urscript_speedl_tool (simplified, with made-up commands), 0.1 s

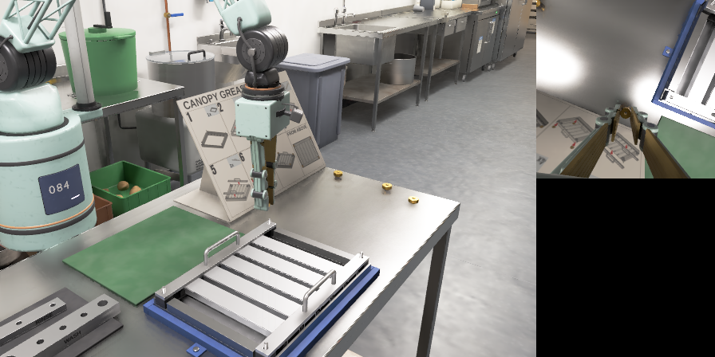R -10 500 1016, 1 100 0, -39 0 -92, 24. Base. Camera 1422, 0 41 91, 100 0 0

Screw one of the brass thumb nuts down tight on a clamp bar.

speedl(in_tool([0.019, 0.067, -0.230, -0.03, -0.05, -1.15]), a=5)
rq_move(234)
set_base([0.000, 0.000, 0.00])
